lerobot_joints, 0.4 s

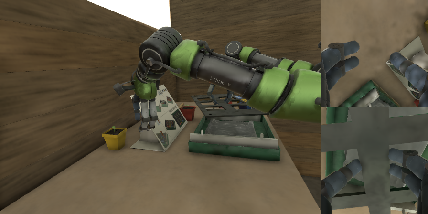R joints 7 -2 117 25 -85 142, 486 -229 169, -2 -1 -100, -82 -57 2, 32, tips 0 -24 145, 12 25 146, -12 25 147. L joints 12 -2 117 33 -64 141, 559 245 203, 33 -9 -94, 85 -41 34, 41, tips 0 29 145, 12 -28 147, -12 -28 147. Torso joints 736. Base. Camera 195 606 356, 61 -76 -22, -79 -60 -9
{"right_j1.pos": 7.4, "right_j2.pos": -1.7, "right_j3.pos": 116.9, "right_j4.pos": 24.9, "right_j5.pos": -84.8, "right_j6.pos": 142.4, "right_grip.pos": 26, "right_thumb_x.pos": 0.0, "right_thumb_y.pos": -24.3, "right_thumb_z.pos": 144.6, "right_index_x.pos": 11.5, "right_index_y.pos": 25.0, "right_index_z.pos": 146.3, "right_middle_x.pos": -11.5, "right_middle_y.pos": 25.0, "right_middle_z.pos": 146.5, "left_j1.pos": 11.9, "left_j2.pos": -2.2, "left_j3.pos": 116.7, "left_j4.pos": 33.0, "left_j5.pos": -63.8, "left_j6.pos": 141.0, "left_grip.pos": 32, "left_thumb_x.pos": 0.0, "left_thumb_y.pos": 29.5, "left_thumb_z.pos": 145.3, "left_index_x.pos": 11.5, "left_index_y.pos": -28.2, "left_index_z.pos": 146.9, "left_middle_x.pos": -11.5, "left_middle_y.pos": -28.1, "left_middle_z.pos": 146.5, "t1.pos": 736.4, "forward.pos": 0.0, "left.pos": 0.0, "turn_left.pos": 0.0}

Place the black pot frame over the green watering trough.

{"right_j1.pos": 7.9, "right_j2.pos": -4.8, "right_j3.pos": 118.5, "right_j4.pos": 21.5, "right_j5.pos": -81.0, "right_j6.pos": 147.6, "right_grip.pos": 14, "right_thumb_x.pos": 0.0, "right_thumb_y.pos": -4.2, "right_thumb_z.pos": 137.5, "right_index_x.pos": 11.5, "right_index_y.pos": 5.1, "right_index_z.pos": 139.3, "right_middle_x.pos": -11.5, "right_middle_y.pos": 6.0, "right_middle_z.pos": 140.4, "left_j1.pos": 11.9, "left_j2.pos": -2.2, "left_j3.pos": 116.7, "left_j4.pos": 33.0, "left_j5.pos": -63.8, "left_j6.pos": 140.9, "left_grip.pos": 32, "left_thumb_x.pos": 0.0, "left_thumb_y.pos": 29.9, "left_thumb_z.pos": 145.4, "left_index_x.pos": 11.5, "left_index_y.pos": -28.6, "left_index_z.pos": 146.6, "left_middle_x.pos": -11.5, "left_middle_y.pos": -28.6, "left_middle_z.pos": 146.7, "t1.pos": 736.5, "forward.pos": 0.0, "left.pos": 0.0, "turn_left.pos": 0.0}
